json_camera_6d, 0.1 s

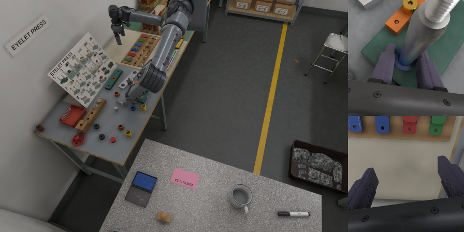R -392 -573 1597, 4 56 83, -12 82 -55, 94. L -249 -144 1411, -10 -18 98, 98 -16 7, 35. Base. Camera 1919, -4 -56 -83
{"right": {"position": [-0.392, -0.573, 1.597], "rotation": [0.992, 0.082, -0.098, -0.123, 0.824, -0.554], "gripper": 0.094}, "left": {"position": [-0.249, -0.144, 1.411], "rotation": [-0.144, -0.971, -0.189, 0.985, -0.160, 0.070], "gripper": 0.035}, "base": [0.000, 0.000, 0.000]}

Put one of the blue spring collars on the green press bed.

{"right": {"position": [-0.392, -0.573, 1.596], "rotation": [0.992, 0.082, -0.098, -0.123, 0.823, -0.554], "gripper": 0.094}, "left": {"position": [-0.249, -0.143, 1.412], "rotation": [-0.144, -0.971, -0.188, 0.985, -0.160, 0.070], "gripper": 0.046}, "base": [0.000, 0.000, 0.000]}
